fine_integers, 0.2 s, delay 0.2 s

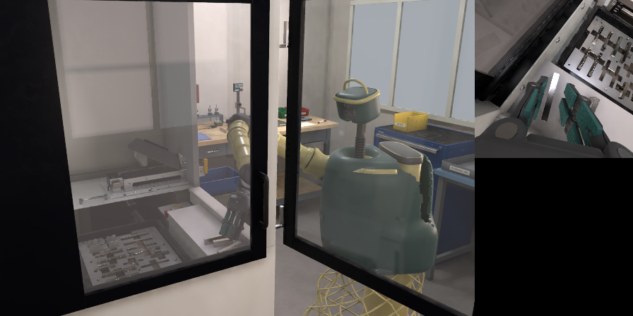R 627 247 229, 38 31 -88, 63 -78 0, 33. Base. Camera 750 1699 961, -10 -95 -29, -99 11 -1
62735,24653,22948,-27234,-9667,-7030,3282,0,0,0

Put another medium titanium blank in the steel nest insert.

63360,25113,21021,-27231,-9669,-7028,3282,10,0,-1
